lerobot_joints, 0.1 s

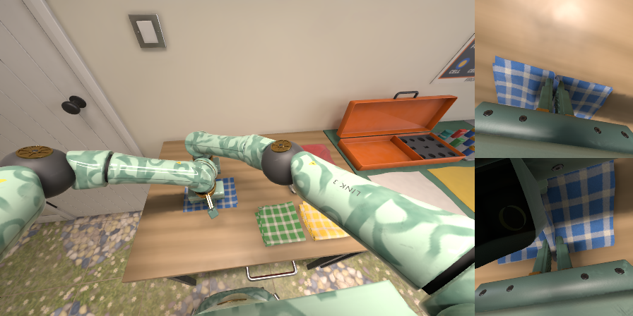R joints 81 -15 -106 34 119 -87 -105, 526 57 794, -8 0 -100, -1 100 0, 10. L joints 87 18 -112 98 90 -79 111, 437 51 796, 10 0 -99, -2 100 0, 7. Torso joints 314. Base. Head -8 48. Camera 152 -11 1349, 66 -9 -74, -14 -99 0
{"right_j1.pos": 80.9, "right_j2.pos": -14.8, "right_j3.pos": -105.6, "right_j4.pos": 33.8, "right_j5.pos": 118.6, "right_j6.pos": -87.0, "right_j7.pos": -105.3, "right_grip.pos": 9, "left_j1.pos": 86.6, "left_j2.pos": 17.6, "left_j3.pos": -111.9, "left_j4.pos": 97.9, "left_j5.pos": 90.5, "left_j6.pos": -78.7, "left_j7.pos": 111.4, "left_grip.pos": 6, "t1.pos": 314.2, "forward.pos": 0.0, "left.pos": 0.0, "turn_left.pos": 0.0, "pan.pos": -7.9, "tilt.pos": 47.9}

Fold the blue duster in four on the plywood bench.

{"right_j1.pos": 80.2, "right_j2.pos": -15.5, "right_j3.pos": -105.4, "right_j4.pos": 31.8, "right_j5.pos": 118.7, "right_j6.pos": -87.1, "right_j7.pos": -106.5, "right_grip.pos": 6, "left_j1.pos": 86.2, "left_j2.pos": 17.6, "left_j3.pos": -112.0, "left_j4.pos": 97.3, "left_j5.pos": 90.4, "left_j6.pos": -78.5, "left_j7.pos": 110.9, "left_grip.pos": 5, "t1.pos": 313.8, "forward.pos": 0.0, "left.pos": 0.0, "turn_left.pos": 0.0, "pan.pos": -8.0, "tilt.pos": 48.0}
